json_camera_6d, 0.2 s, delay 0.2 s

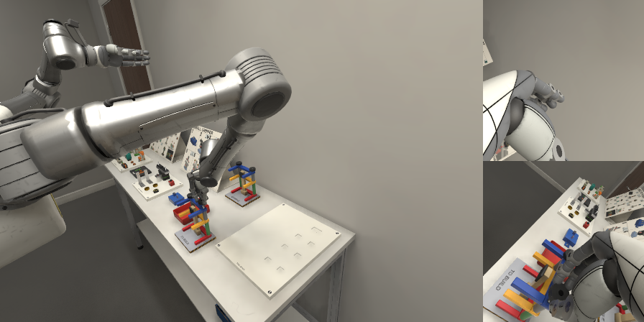R -148 141 911, 10 91 41, -63 -27 73, 21, tips 15 31 134, 26 67 135, 6 69 135, -11 47 60. L -355 -380 875, 99 -3 10, 11 30 -95, 104, tips 9 10 133, 25 -112 135, 6 -113 135, -11 -113 131. Base. Camera 684, -9 -90 -42
{"right": {"position": [-0.148, 0.141, 0.911], "rotation": [-0.769, 0.331, -0.547, -0.632, -0.266, 0.728], "gripper": 0.021, "thumb": [0.015, 0.031, 0.134], "index": [0.026, 0.067, 0.135], "middle": [0.006, 0.069, 0.135], "ring": [-0.011, 0.047, 0.060]}, "left": {"position": [-0.355, -0.380, 0.875], "rotation": [0.000, -0.954, -0.300, 0.110, 0.298, -0.948], "gripper": 0.104, "thumb": [0.009, 0.010, 0.133], "index": [0.025, -0.112, 0.135], "middle": [0.006, -0.113, 0.135], "ring": [-0.011, -0.113, 0.131]}, "base": [0.000, 0.000, 0.000]}

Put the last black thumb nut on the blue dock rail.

{"right": {"position": [-0.147, 0.144, 0.911], "rotation": [-0.769, 0.330, -0.547, -0.632, -0.269, 0.727], "gripper": 0.006, "thumb": [0.015, 0.049, 0.129], "index": [0.025, 0.058, 0.133], "middle": [0.006, 0.060, 0.132], "ring": [-0.011, 0.046, 0.060]}, "left": {"position": [-0.353, -0.380, 0.873], "rotation": [0.000, -0.954, -0.301, 0.109, 0.299, -0.948], "gripper": 0.104, "thumb": [0.009, 0.010, 0.133], "index": [0.025, -0.112, 0.135], "middle": [0.006, -0.113, 0.135], "ring": [-0.011, -0.113, 0.131]}, "base": [0.000, 0.000, 0.000]}
